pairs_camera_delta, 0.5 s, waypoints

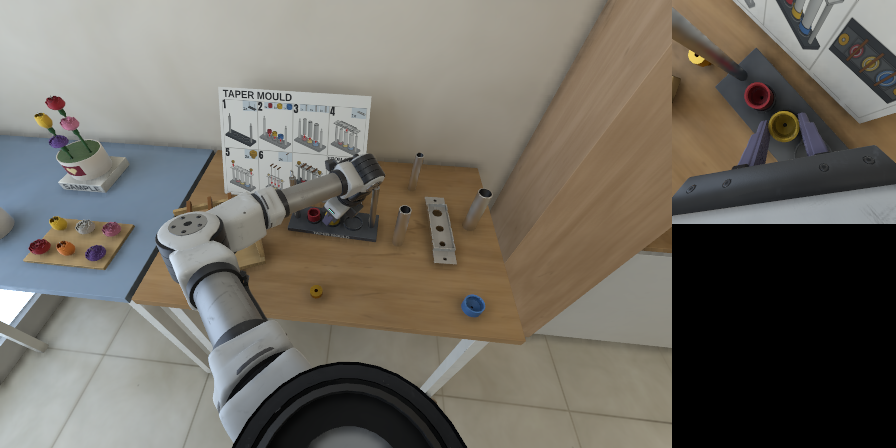R -8 -24 853, -32 38 87, 64 -60 49, 40. Base. Head 6 50. Camera 1458, 0 -64 -77

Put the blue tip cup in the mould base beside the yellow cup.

position x=+0 y=-13 z=-19 rotation rx=+0.0 ry=+0.7 rz=+0.7 grip=+9 | base forward=+0 left=+0 turn_left=+0.0
